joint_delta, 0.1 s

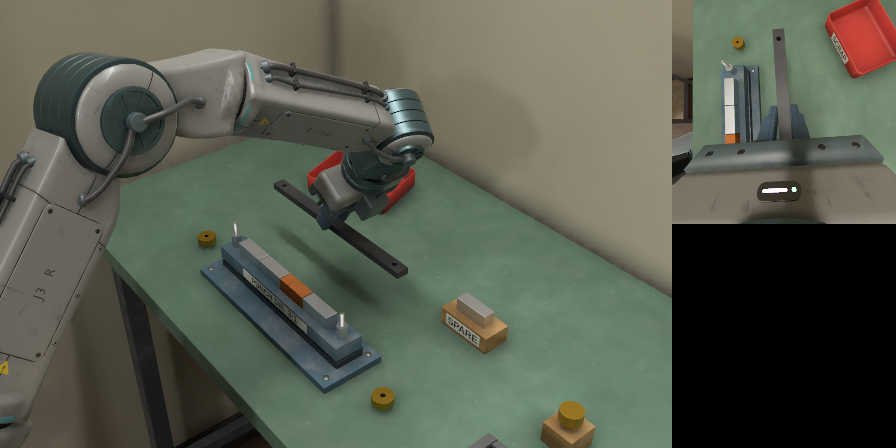R joints -3 39 -20 80 50 70 73, 678 15 104, 16 53 -83, 95 -31 -1, 18. Torso joints 393. Camera -74 -520 730, 67 47 -57, 56 -82 -2

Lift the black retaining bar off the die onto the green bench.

R505548501479525481478483
